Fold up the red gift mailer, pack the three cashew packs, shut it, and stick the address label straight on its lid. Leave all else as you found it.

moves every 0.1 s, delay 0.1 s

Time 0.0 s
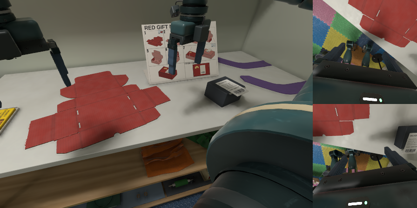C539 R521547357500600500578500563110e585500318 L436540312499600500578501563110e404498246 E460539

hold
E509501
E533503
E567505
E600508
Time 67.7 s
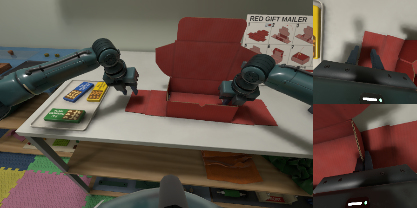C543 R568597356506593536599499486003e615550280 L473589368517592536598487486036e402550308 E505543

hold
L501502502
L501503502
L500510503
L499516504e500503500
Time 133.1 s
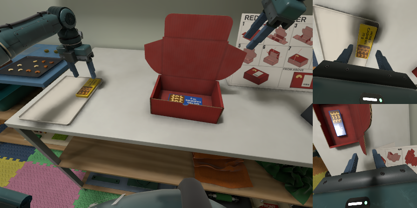C543 R569539364481593531521473594043e601521283 L423580382500600500599500484068e399533312 E512543

hold
L498519499500499500500
L496535499e495511496
L496532499e497508498
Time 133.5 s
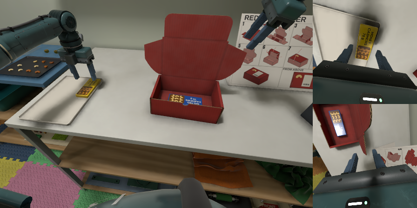C543 R569539364481593531521473594043e601521283 L423585382500600500599500485068e398534312 E512543

L499516500
L500509500
L500508500
L500505500
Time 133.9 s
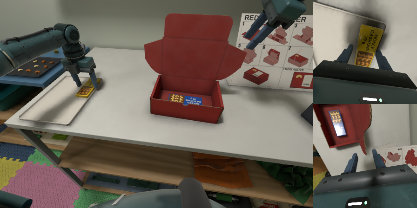C543 R569539364481593531521473594043e601521283 L422591382500600500599500485068e397537311 E512543

hold
L500501500500500500478
hold
hold
hold
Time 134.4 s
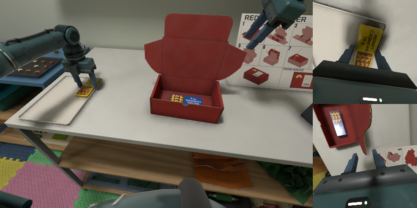C543 R569539364481593531521473594043e601521283 L422593382501600500599499485057e397538311 E512543

hold
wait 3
L499498500
L500492500
L502473499
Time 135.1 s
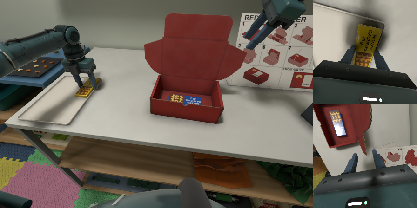C543 R569539364481593531521473594043e601521283 L422592382501600500599499485055e397538311 E512543

L506456496500503500500
L516455487500509500500
L527466478500515500500
L532479474500518500500
